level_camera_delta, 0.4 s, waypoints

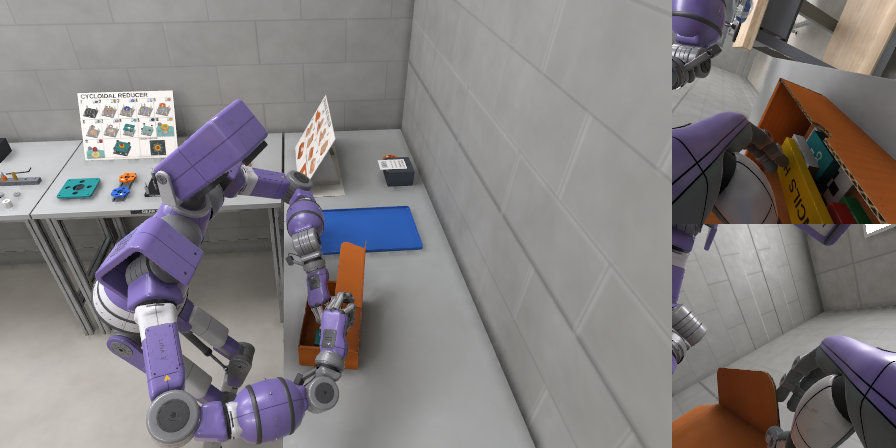R 37 851 736, 52 29 80, -21 -87 45, 25, tips 16 32 122, 23 73 125, 6 71 123, -10 40 64. L -10 1022 862, 49 86 -12, 13 6 99, 70, tips 13 -5 124, 22 -89 126, 7 -90 125, -10 -41 65. Base. Camera 1093, 0 62 78, 100 0 0

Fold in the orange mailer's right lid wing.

R504510419506496529527t498482502i500507500m500510502r500500502 L500505501502500501501t502500500i502500500m500500500r500500500
